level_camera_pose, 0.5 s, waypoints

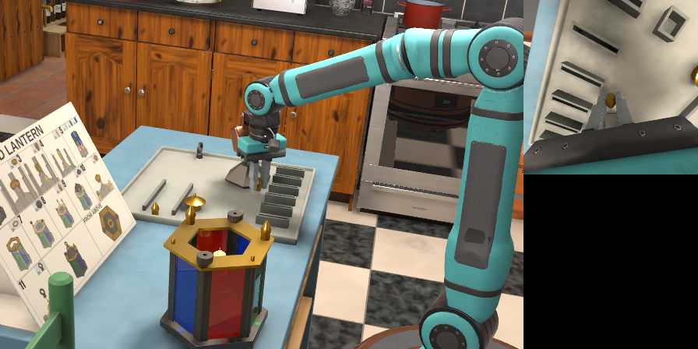R 51 685 1533, 0 100 0, -87 0 -50, 17. Camera 731, 3 39 92, 100 -8 0
R513671633500600500413500450017

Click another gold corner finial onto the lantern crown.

R508649617500600500414500449000
